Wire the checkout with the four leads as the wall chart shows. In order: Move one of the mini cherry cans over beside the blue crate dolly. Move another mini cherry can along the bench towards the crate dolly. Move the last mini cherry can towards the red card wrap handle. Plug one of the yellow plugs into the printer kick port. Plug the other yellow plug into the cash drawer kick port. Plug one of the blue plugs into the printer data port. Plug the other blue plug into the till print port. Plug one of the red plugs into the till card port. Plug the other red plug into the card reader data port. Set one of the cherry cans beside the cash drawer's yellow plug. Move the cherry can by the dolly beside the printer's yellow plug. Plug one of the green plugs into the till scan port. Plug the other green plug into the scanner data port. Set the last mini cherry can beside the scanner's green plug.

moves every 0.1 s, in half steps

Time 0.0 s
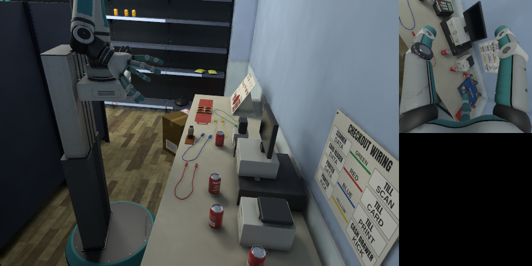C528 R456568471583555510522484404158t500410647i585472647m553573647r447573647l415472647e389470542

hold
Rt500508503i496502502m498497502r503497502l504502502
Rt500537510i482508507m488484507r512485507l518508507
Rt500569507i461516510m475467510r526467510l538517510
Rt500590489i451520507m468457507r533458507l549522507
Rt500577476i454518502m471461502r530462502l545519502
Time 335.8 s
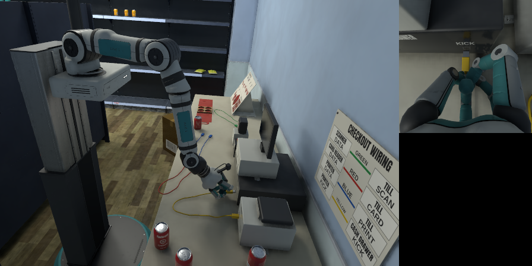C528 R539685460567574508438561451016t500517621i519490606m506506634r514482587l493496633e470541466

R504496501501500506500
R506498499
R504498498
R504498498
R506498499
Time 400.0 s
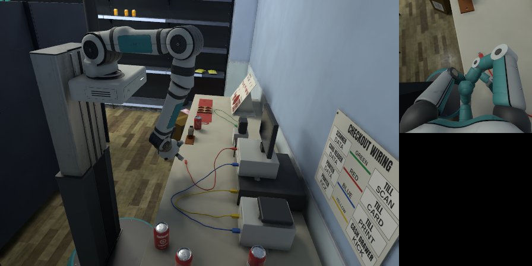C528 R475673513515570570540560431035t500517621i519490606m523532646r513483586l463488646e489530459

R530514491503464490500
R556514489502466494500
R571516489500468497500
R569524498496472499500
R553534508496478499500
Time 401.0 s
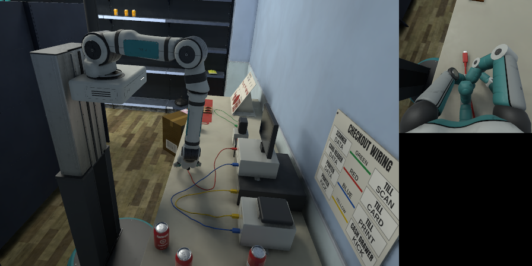C528 R493685513492571570565557450035t500517620i519490606m523532646r512483586l463488646e494539470

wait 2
R497498500m500499500r500500502l501500500
hold
Rm499498500l502500499
hold
Rl502501499
Rm499499499
Rm499499499l502501499
hold
Rm499499499
Rm499499499l502500499
Rm499499499
Rm499499499l502501499
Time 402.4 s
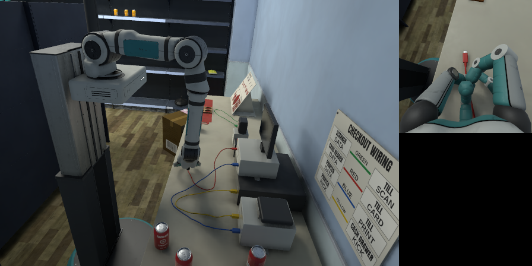C528 R493685513492571570565557450032t500517620i519490606m520528644r513484585l468489644e494539470

R497500503500498500500m499499499
R498502522500496500500m499499499l502501499
R496506536498494499500m499499499
R497508532m499499499
R496508517501498498500m499499499l502500499
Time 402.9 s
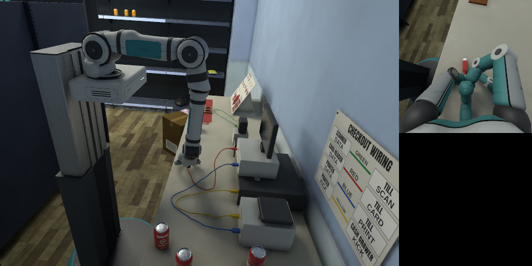C528 R493686519490571570567557452031t500517620i519490606m519526643r513483585l470490643e496540476

R496504505m499499499
Rm499498499
R498498499500500500500l502501499
hold
R498502499m490487493r500499507l515505492
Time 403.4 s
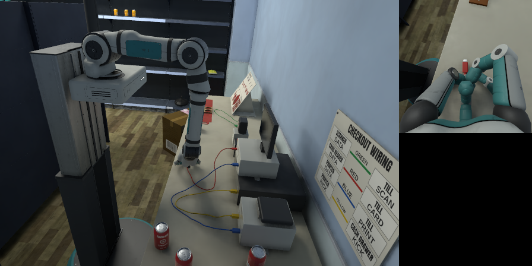C528 R493687520490571570567557452029t500517620i519490606m518524642r513483585l473491642e496541476

R497518500l515505492
R497530503m491488493l514505493
R497524503m492489494l512504494
R497512500m493490494r499501505l511504495
R497506500499500502500m491492494l510505495
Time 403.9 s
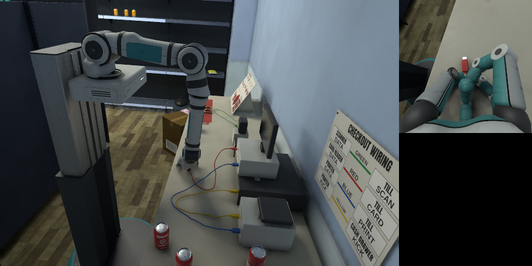C528 R492691520490571570567557452016t500517620i519490606m507507633r514482588l492496632e496545477

Rm490492492l510506494
Rm489493491l510507493
Rl510507492
hold
hold
R496498499503500500500
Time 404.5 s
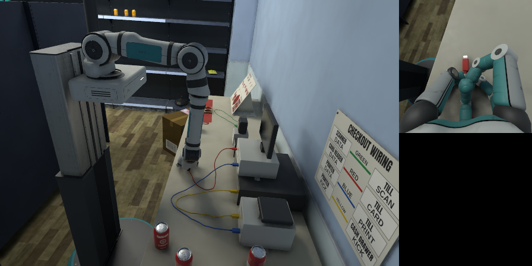C528 R493691520489571569567557452016t500517620i519490606m507506634r514482588l493496634e496545477

R496492499
R495482496
R497474495
R498464493
R498458493
